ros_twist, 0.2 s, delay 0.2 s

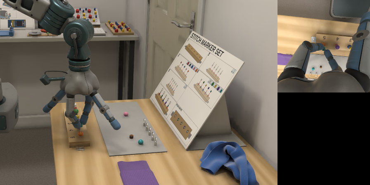R 355 -305 69, 0 0 -100, 66 75 0, 9, tips 0 -14 158, 121 0 141, 0 14 157, -121 0 141. Base. Camera 204 -1452 580, 26 90 -34, 97 -26 4

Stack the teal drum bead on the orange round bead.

twist: {linear: {x: 0.000, y: 0.000, z: -0.030}, angular: {x: 0.00, y: 0.00, z: 0.00}}
gripper: {position: 0.006}
thumb: {thumb_x: 0.000, thumb_y: 0.000, thumb_z: 0.000}
index: {index_x: 0.000, index_y: 0.000, index_z: 0.000}
middle: {middle_x: 0.000, middle_y: 0.000, middle_z: 0.000}
ring: {ring_x: 0.000, ring_y: 0.000, ring_z: 0.000}
cmd_vel: {linear: {x: 0.000, y: 0.000}, angular: {z: 0.00}}
